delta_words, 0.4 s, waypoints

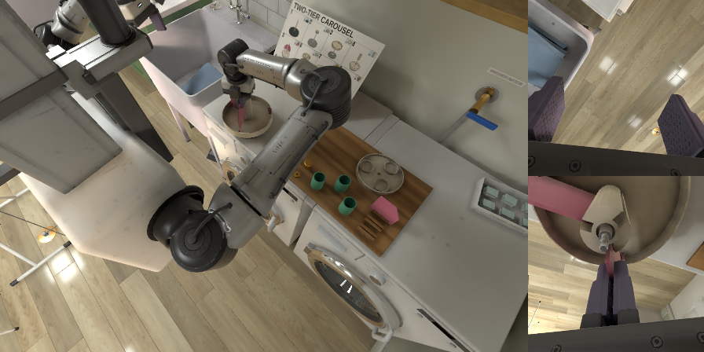R -92 607 616, 0 100 0, 97 0 -26, 2. L -369 451 750, 20 98 -7, -35 0 -94, 94. Base. Camera 770, -2 88 47, 100 2 0

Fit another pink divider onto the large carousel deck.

R down 30 away 1 tipaway 0 close 2 L right 0 B500500500
